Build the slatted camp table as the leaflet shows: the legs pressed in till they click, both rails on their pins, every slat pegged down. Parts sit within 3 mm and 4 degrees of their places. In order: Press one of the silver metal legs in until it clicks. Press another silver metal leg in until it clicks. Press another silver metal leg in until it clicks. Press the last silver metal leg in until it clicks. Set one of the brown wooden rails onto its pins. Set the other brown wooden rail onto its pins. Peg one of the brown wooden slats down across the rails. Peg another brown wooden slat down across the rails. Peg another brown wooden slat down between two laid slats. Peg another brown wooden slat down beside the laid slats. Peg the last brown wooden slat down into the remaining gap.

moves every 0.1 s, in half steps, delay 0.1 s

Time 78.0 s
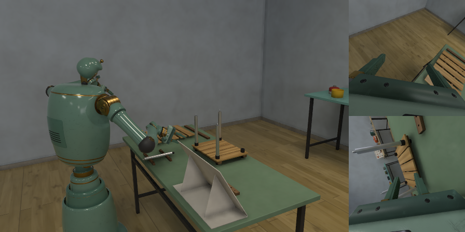C516 R508670699588546512455588486038e456643620 L357615848538560570588500452110e266597796

R450512514464466498500
R450512514464466498500
R450512514463466501500
R450514514463466501500
R450514514464466498500
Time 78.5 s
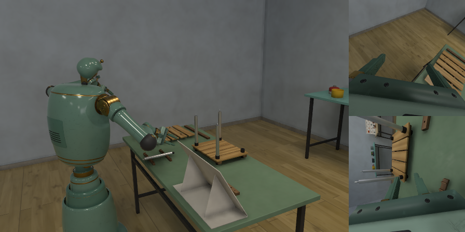C516 R494673703583552522467577445038e459639619 L357615848538560570588500452110e266597796

R451514511464466498500
R451516511463466501500
R452516513463466501500
R452516513464466498500
R451516511464466498500
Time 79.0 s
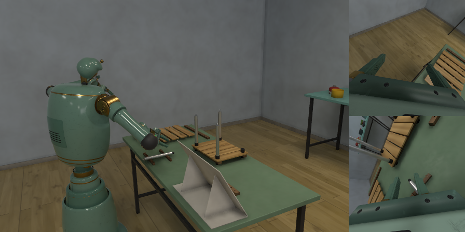C516 R482678706575560528489553416038e460639621 L357615848538560570588500452110e266597796

R452518510462466499500
R455520510463466501500
R457522509463466501500
R458524508463466501500
R461526509463466501500
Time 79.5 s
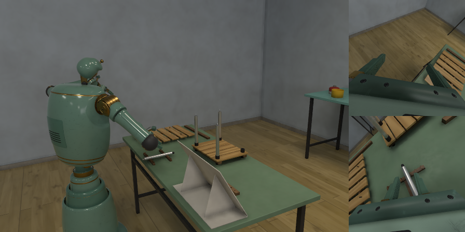C516 R470683709566569528517522404038e460642625 L357615848538560570588500452110e266597796

R471528506467468499500e507504524
R479530503472474500500
R489522502481482500500
R496510500491490501500
hold
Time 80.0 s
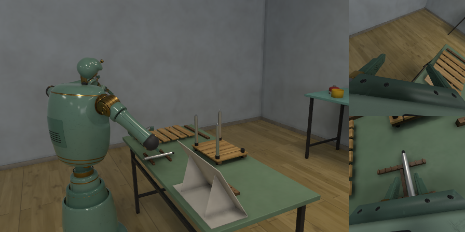C516 R464689710561575525539499408038e461644631 L357615848538560570588500452110e266597796

R500500500
R500500500
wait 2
R509526504
R517552506
R517558506
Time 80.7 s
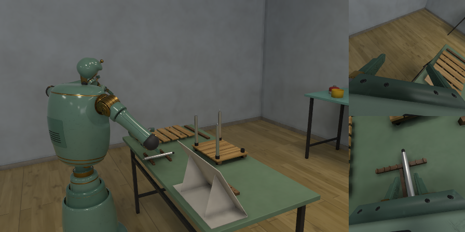C516 R465693710560576525540499408038e461643631 L356615848538560570588500452110e266597796

R509548504
R504532502
R500518500
hold
hold
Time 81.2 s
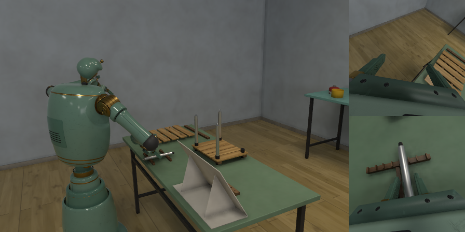C516 R467703711560576525540499408038e461645632 L357615848538560570588500452110e266597796

hold
R500498500500500500473
hold
hold
hold
hold
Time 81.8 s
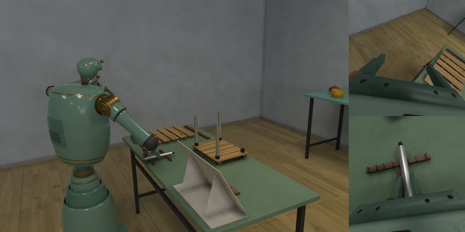C516 R467703711560576525540499408021e461645632 L357615848538560570588500452110e266597796

hold
R499468498 L502476508
R500434500501498497500 L507450519
R507406503 L511428531501504497500
R514396508501496497500 L513422537500506496500
R526392512502496496500 L511432542501508495500
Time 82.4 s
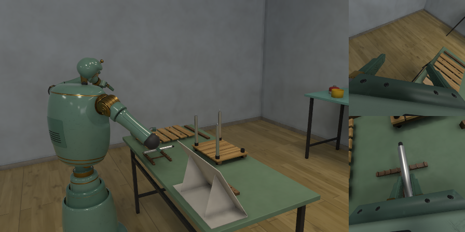C516 R468688712560575526541499409021e462642631 L358605853540560569587499451110e269597798

R538394517503494493500 L508454537501508495500
R549398520503492493500 L500502507501502497500
R557402522503492493500 L493544472501496502500
R563406520505492492500 L493546460501492506500
R570410519507490491500 L496524470500492507500
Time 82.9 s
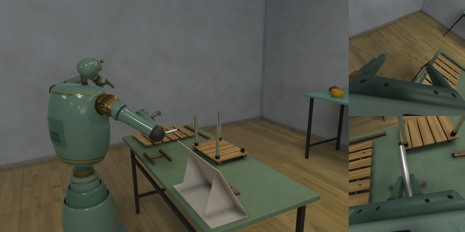C516 R480662717562572532547499412021e470632632 L358603854542559569586498449110e271597799

R574410514506488490500 L498508485
R572408508506488490500
R567406500507490491500
R563406493505490492500 L499500498
R558404489505492492500
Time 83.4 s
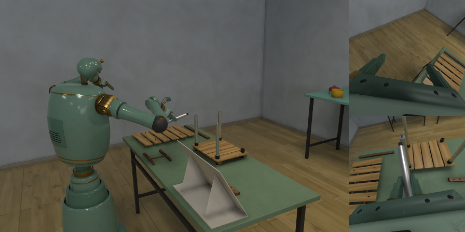C516 R498638719563565542555500416021e475617627 L358605852538560570588500452110e271597799

R556398488503492493500
R553396487503494493500
R549400489
R543414493502498496500
R532434499
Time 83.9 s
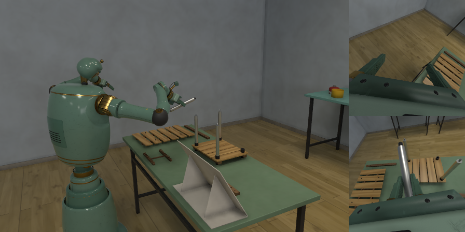C516 R512612716564561547559499420021e476606623 L358605852538561570588500452110e271597799

R517462501
hold
hold
R499500498
hold
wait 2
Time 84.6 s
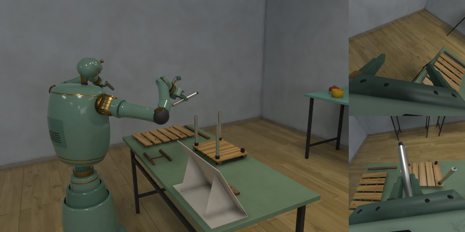C516 R516606717564561547560499420021e477605626 L358605852538561570588500452110e271597799

B498498501
B496497502
B495495504
B493493505
B491491506
B489489507
